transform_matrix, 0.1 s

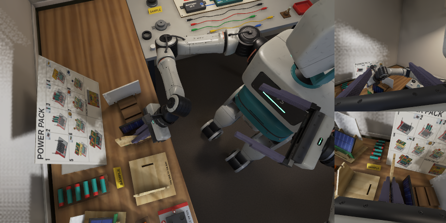R 605 -216 140, 62 -20 -76, -30 -95 1, 5. L 339 -9 437, 37 -93 -2, -90 -37 23, 128. Base. Camera 631 16 895, -24 -31 -92, -80 59 1
right matrix: 0.725 -0.305 0.617 0.605 -0.227 -0.952 -0.204 -0.216 0.650 0.008 -0.760 0.140; gripper: 0.005
left matrix: 0.223 -0.900 0.375 0.339 0.065 -0.370 -0.927 -0.009 0.973 0.230 -0.024 0.437; gripper: 0.128
base: 0.000 0.000 0.000

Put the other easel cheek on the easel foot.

right matrix: 0.714 -0.338 0.613 0.614 -0.257 -0.941 -0.219 -0.171 0.651 -0.001 -0.759 0.111; gripper: 0.000
left matrix: 0.222 -0.900 0.374 0.339 0.065 -0.369 -0.927 -0.009 0.973 0.230 -0.024 0.437
